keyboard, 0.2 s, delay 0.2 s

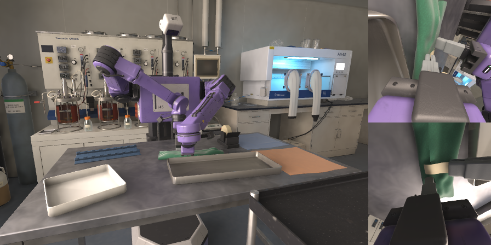R -25 300 881, 0 99 -15, 4 -15 -99, 0. L 9 289 825, -3 59 81, -2 -81 58, 2. Base. Camera 330, 0 20 98, 100 0 0

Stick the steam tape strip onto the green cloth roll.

R> f2 L> x1
